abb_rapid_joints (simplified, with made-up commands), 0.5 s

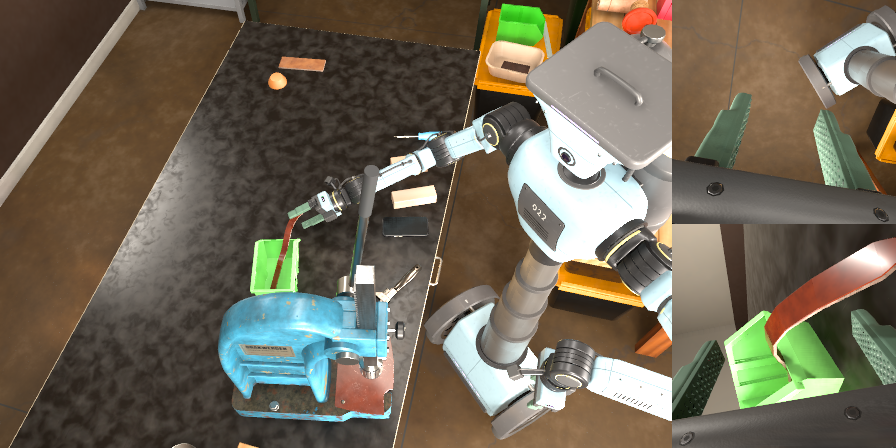R joints -1 35 1 90 4 -22 -67, 536 -495 80, 92 -22 -33, -35 -9 -93, 100. L joints 127 74 -119 130 -79 83 -172, 336 303 287, 7 -8 -99, -71 -70 1, 51. Torso joints 518. Camera 797 441 1537, -20 -50 -84, -87 48 -8
T_ROB_R: MoveAbsJ [-0.5,35.3,1.3,89.5,4.1,-22.1,-66.7], v10, fine, tool0;
T_ROB_R: g_MoveTo 100.3;
T_ROB_L: MoveAbsJ [127.3,73.9,-119.4,129.8,-78.6,82.7,-171.9], v10, fine, tool0;
T_ROB_L: g_MoveTo 50.8;
Set_torso [517.8];

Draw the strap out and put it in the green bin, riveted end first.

T_ROB_R: MoveAbsJ [-14.0,34.4,9.4,105.6,4.2,-27.0,-66.7], v150, fine, tool0;
T_ROB_L: MoveAbsJ [127.2,73.9,-119.5,129.9,-78.7,82.6,-171.9], v10, fine, tool0;
Set_torso [518.6];
